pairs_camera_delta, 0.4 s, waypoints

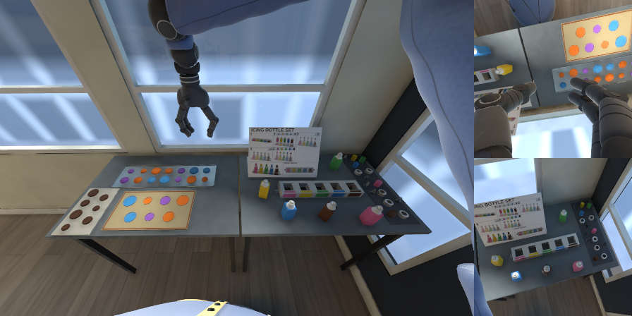R -149 -106 627, 0 75 66, -97 -15 17, 62, tips 0 -43 177, 15 41 178, -15 41 178. Base. Camera 1527, 0 -75 -66

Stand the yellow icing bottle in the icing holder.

position x=+126 y=+62 z=+43 rotation rx=+0.1 ry=+1.9 rz=+1.4 grip=+1 thumb thumb_x=+0 thumb_y=+0 thumb_z=+0 index index_x=+0 index_y=+0 index_z=+0 middle middle_x=+0 middle_y=+0 middle_z=+0 | base forward=+0 left=+0 turn_left=+0.0
